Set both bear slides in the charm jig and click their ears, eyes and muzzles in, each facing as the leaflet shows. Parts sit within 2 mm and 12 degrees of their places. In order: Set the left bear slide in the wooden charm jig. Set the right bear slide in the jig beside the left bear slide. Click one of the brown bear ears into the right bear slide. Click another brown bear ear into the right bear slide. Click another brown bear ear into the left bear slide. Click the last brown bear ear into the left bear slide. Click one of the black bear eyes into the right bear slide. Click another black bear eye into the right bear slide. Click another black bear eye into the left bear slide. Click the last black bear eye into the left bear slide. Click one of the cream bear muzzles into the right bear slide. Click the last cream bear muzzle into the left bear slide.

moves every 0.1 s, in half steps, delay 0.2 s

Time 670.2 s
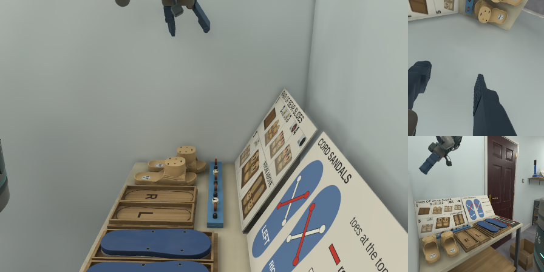C519 R479518529502577564400500503081e397423465

R498500499
R496504499e506510502
R496512501e504518501
R496520501e504528501
R498528501e504536501
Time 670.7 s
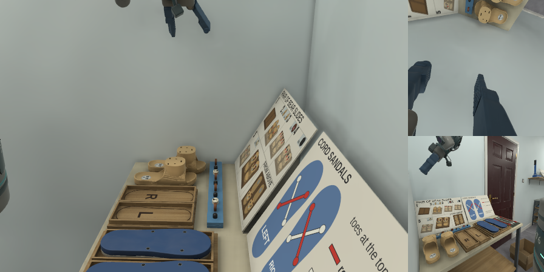C519 R479520529502577564400500503081e397424465

R498536499e504542501
R496542499e506546502
R496548501e508548502
R498548501e508548502
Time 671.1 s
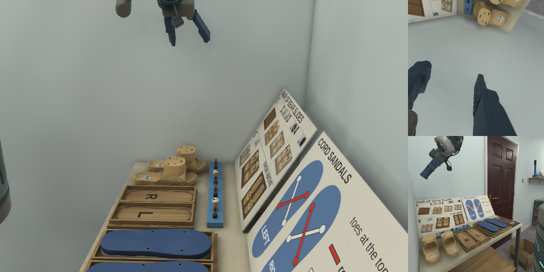C519 R479528529502577564400500503081e397432465

R498546501e508548502
R496542499e504546501
R496540499e504546501
R496540499e504546501
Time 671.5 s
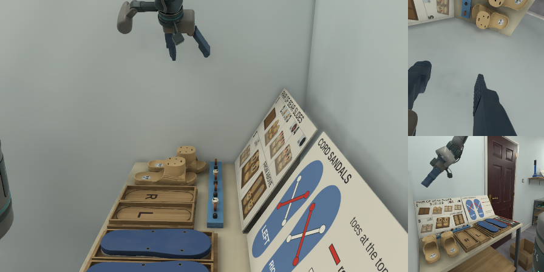C519 R479538529502577564400500503081e398441466

R498540501e506546502
R498540501e504546501
R498540501e504546501
R496540499e504546501
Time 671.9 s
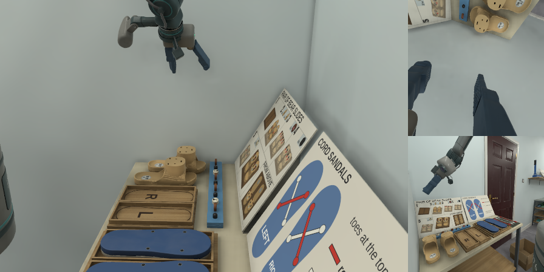C519 R479547529502577564400500503081e398450466

R496538499e504546501
R498540499e504546501
R498540501e504546501
R498540501e504546501
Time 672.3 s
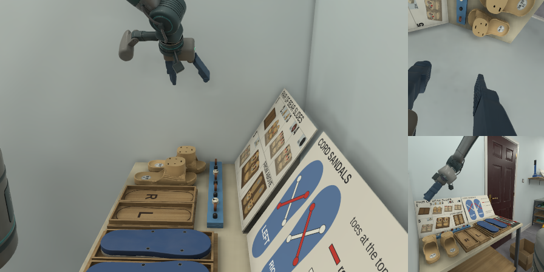C519 R479556529502577564400500503081e398459465

R496542501e504546501
R496540499e504546501
R498538499e504546501
R498540499e504546501
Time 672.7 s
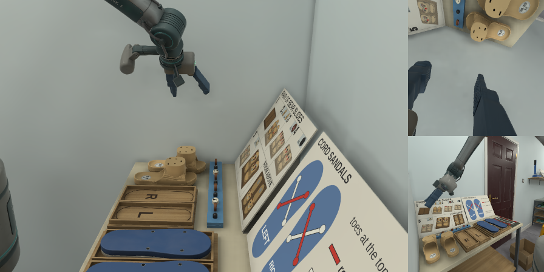C519 R479564529502577564400500503081e398466466

R498540501e504546501
R496542501e504546501
R496538499e504546501
R498540499e504546501
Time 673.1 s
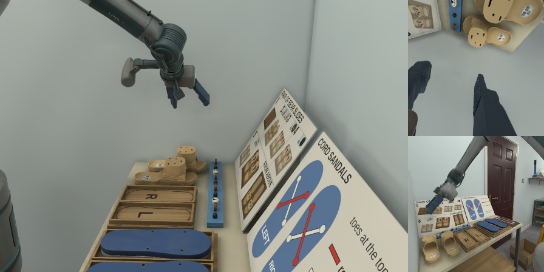C519 R479574529502577564400500503081e398477466

R498538499e504546501
R498542501e504546501
R496540501e504546501
R498540501e504546501
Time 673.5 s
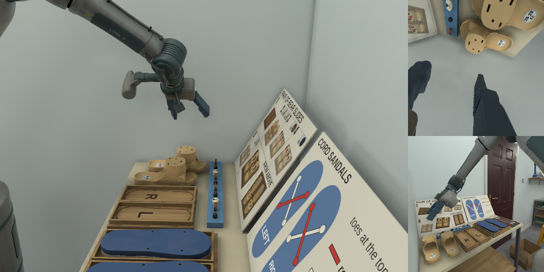C519 R479583529502577564400500503081e398486466

R498540499e504546501
R498540499e504546501
R496542499e504546501
R498540501e504546501
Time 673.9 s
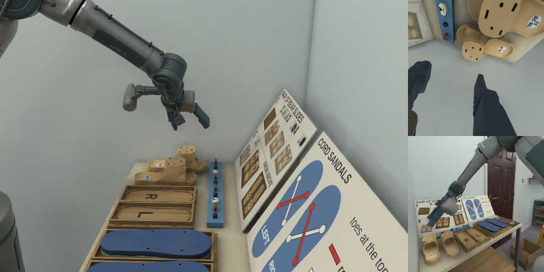C519 R479592529502577564400500503081e398495466

R498534501e502544501
R498526499e498540499
R496518499e500530500
R498510499e502518501
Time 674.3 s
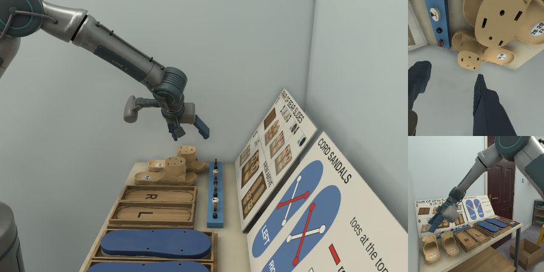C519 R479600529502577564400500503081e397504465

R498502501
hold
hold
hold
R493512504
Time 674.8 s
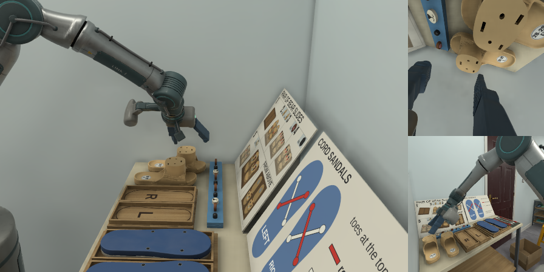C519 R479601529502577564400500503081e397506465

R487524509
R488536515
R491540516
R495542517
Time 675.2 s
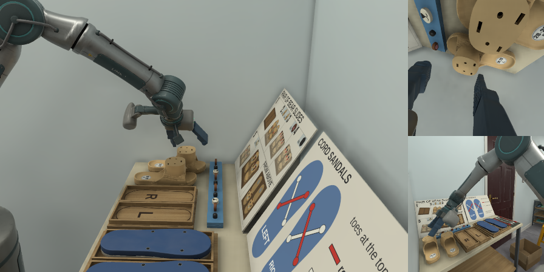C519 R478605531502577564400500503081e398506466

R498538514
R501530513
R504524509500500500469
R503512505
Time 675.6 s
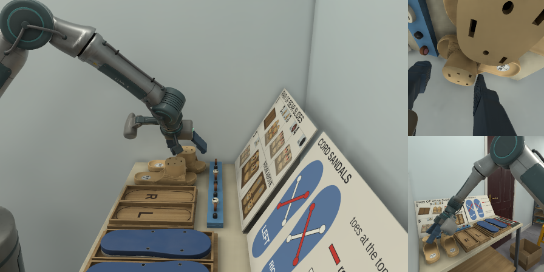C519 R477614534502577564400500503081e402510469

R502502501
hold
hold
R498498501
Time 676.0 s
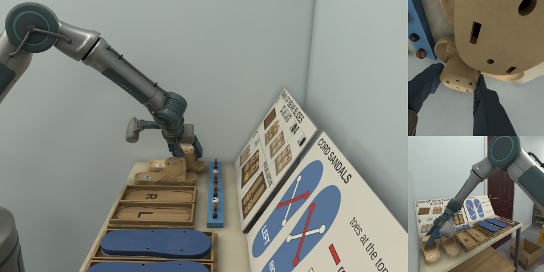C519 R478616535502577564400500503061e403511469

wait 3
R498486499
R498470499
R498444499
R496422499
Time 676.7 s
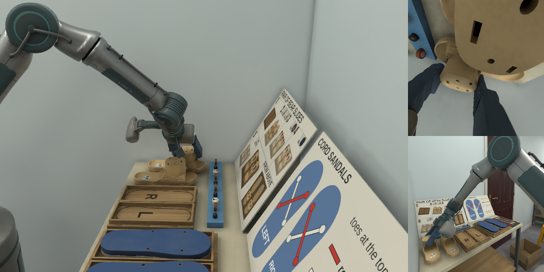C519 R478615535502577564400500503061e403511469

R495412496498504499500
R496414491496510499500
R493428473491530502500
R490444452482554505500
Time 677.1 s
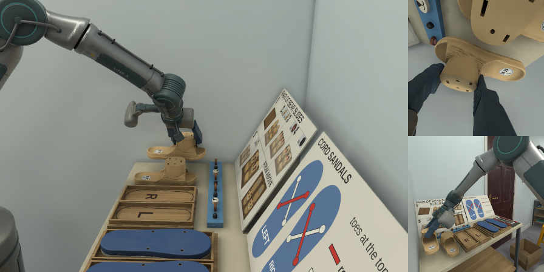C519 R478599534503577563400500505061e394504467

R486464438477570508500
R486480432476576510500
R487492426478580513500
R488498424481584516500
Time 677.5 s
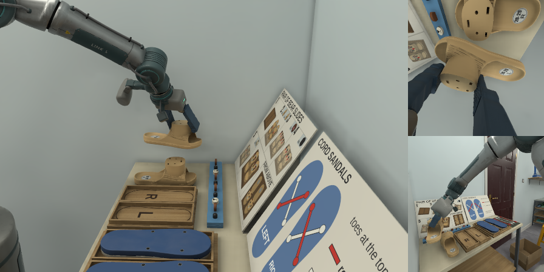C519 R477589524523585548410499544061e378495463

R488500422485586517500
R487500420489590516500
R486498415492592512500
R484500415495594509500
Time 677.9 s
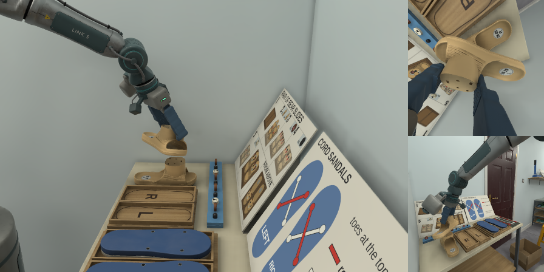C519 R475589508534592520451499587061e370493462

R484500415496594505500
R486500413496594499500
R486500413495594495500
R484500415492594490500
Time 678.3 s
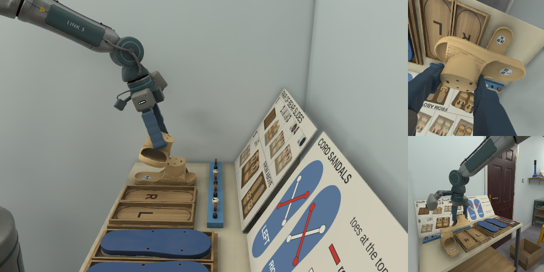C519 R472589491534594495517499599061e368492461

R484504415487594488500
R484508415481594486500
R486518413475594487500
R486530413470592490500
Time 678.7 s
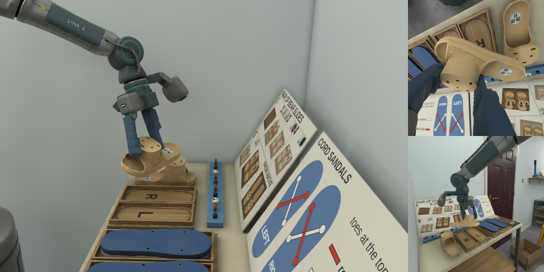C519 R470589476531591472569499573061e369492462

R488546424471582494500
R490562439474566497500
R490564460482544499500
R493552479489522501500
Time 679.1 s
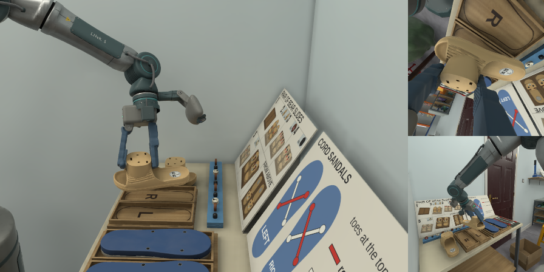C519 R468597457507581441599500511061e387500467

R493530494
R496512499500502500500
hold
hold
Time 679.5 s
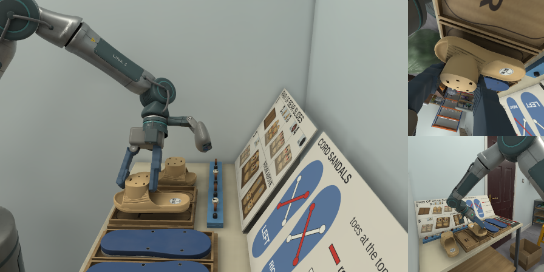C519 R467606453497576436600500496061e394504469

hold
R499502502
R503510503500498500500
R501514502
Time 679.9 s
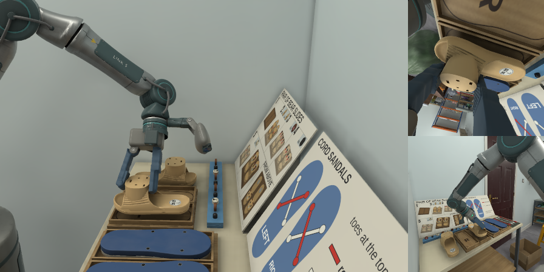C519 R467607453497577436600500495061e394504469

R499514502
R498514499
R498514499
R498510499
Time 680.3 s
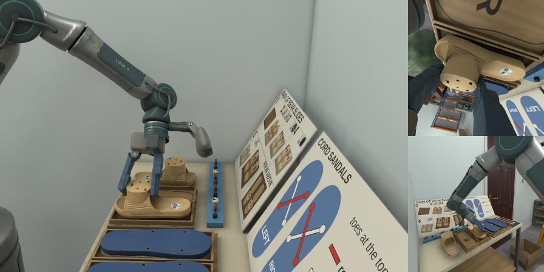C519 R468610454498577436600500496061e396506469

R498506501
hold
R496502501
hold
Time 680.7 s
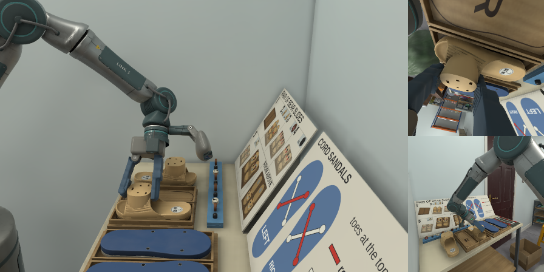C519 R468612454498576435600499496061e397506470

hold
R498498499500500500500
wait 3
R498498499500500500520
hold
hold
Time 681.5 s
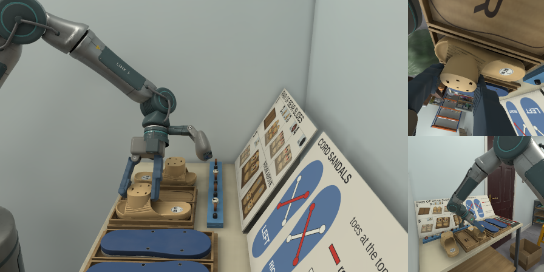C519 R468612454499576435600499496061e397506470

hold
R498494499
R500490500502500501500
R502478499
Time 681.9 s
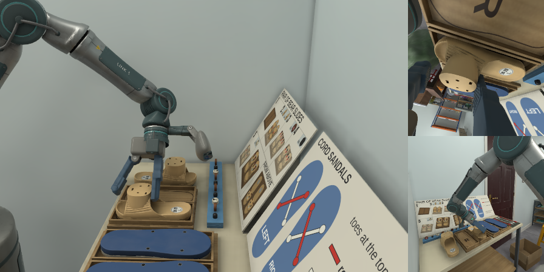C519 R468612454498576435600499496081e397506470

R502456499
R501440502502494501500
R501440511506480500500
R499450520514460502500
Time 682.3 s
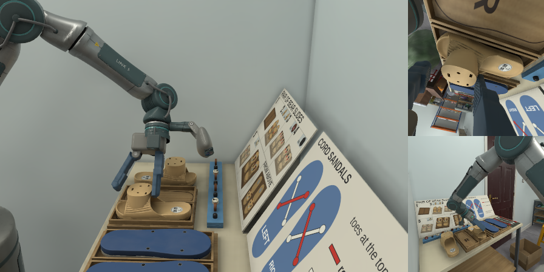C519 R469606453498577436600499497081e393504468

R497460532522436504500
R499468543527418507500
R499478548526410509500
R501486548523408513500
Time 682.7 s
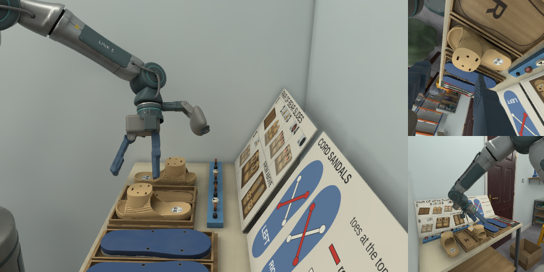C519 R469597459517584448595501531081e377495463

R501490548519406514500
R501492548515406514500
R499496548509408511500
R499498548504408507500
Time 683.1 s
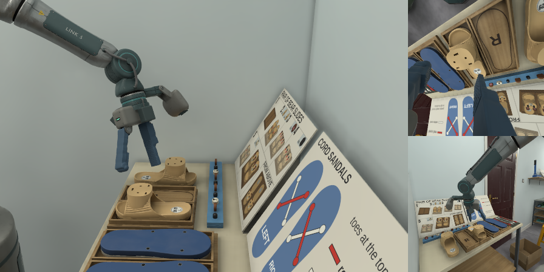C519 R469594469533592478555501584081e366491458

R499498548503408503500
R501498548503408497500
R500500546504410493500
R500502546505414489500
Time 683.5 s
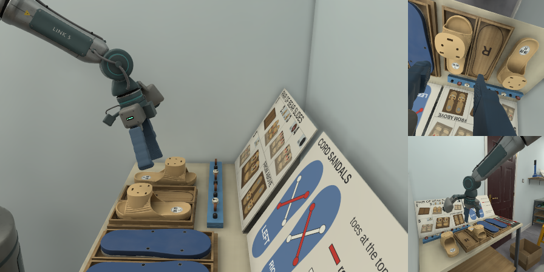C519 R469594479535594503491500600081e364491456

R500502546508418486500
R500502546512422485500
R500504546516422486500
R501506548520420487500
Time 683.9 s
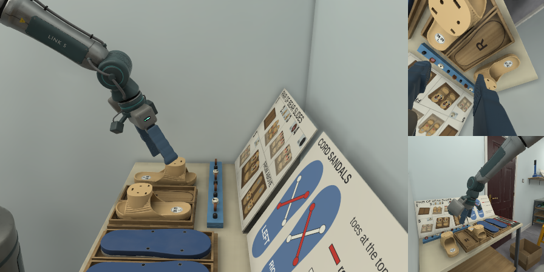C519 R469595488533590528435500576081e366491455

R500510552522420487500
R501516556525424490500
R500520554522438494500
R499520541516462496500
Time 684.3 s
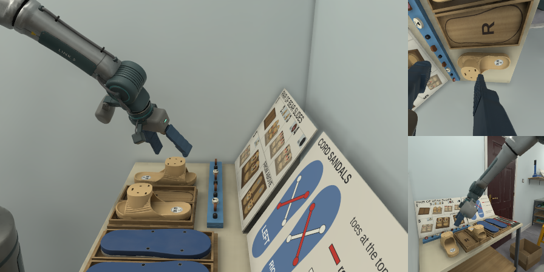C519 R469597498517582554404500529081e380496455

R495512526509482498500
R494504513
hold
R498498499500500500500
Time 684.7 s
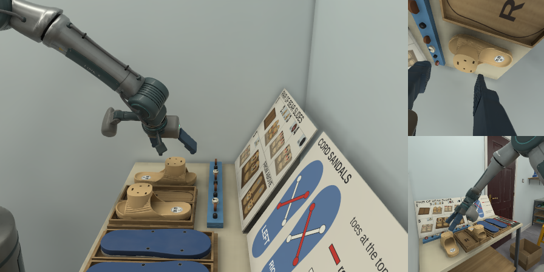C519 R469601506503577564400500504081e388499455

hold
hold
R498510506
R497524510
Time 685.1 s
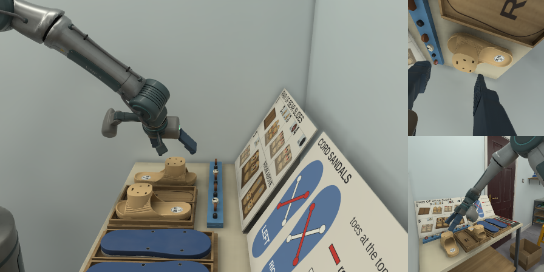C519 R470601506503576564400500504081e389500455

R498536516
R498540516
R500540516
R498538514
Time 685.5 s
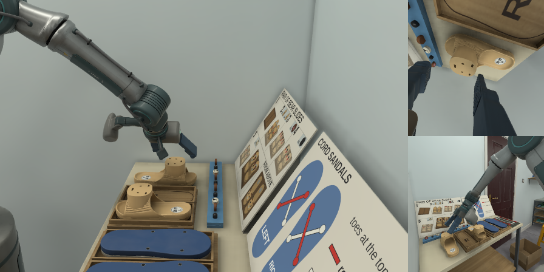C519 R470607508502576564400500504081e392502457

R501530513
R504522509
R502510507
hold
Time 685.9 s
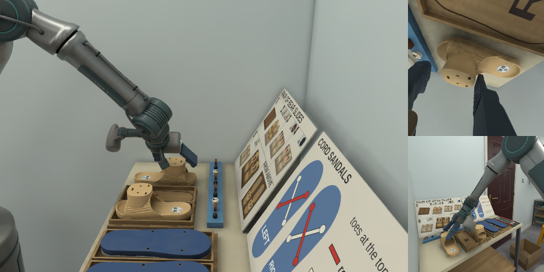C519 R470615511502576565400500504081e397504458

hold
R498496499500500500468
hold
R500498500
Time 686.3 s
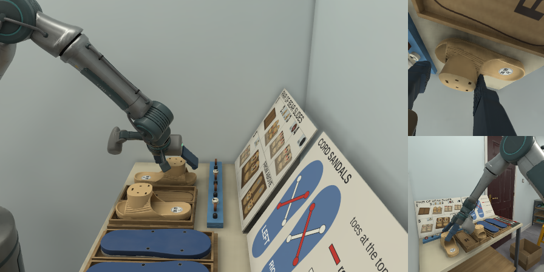C519 R471616511503576564400500504081e397505459

hold
hold
hold
hold
